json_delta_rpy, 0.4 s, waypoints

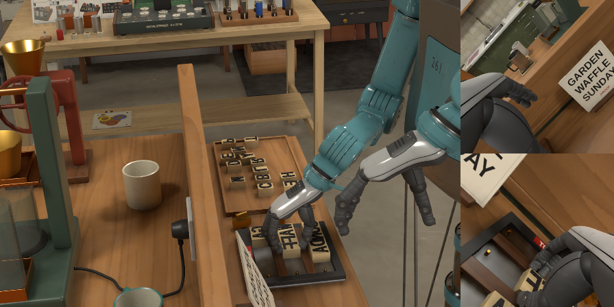R 418 -43 34, 0 0 -100, 99 -16 0, 31, tips 15 24 124, 21 69 125, 4 70 125. L 416 341 312, 0 0 -100, -97 26 0, 96, tips 15 12 123, 21 -106 124, 4 -106 125. Base. Camera 834 1123 853, -23 -87 -44, -96 28 -5

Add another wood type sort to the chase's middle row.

{"right": {"position": {"x": -0.1, "y": -0.9, "z": -1.3}, "grip": 0.37, "thumb": {"thumb_x": 0.0, "thumb_y": -2.5, "thumb_z": 0.4}, "index": {"index_x": 0.2, "index_y": 2.6, "index_z": 0.3}, "middle": {"middle_x": -0.1, "middle_y": 2.6, "middle_z": 0.3}}, "left": {"position": {"x": 0.1, "y": 0.0, "z": 0.2}}, "base": {"forward": -0.1, "left": -0.1, "turn_left": 0.0}}
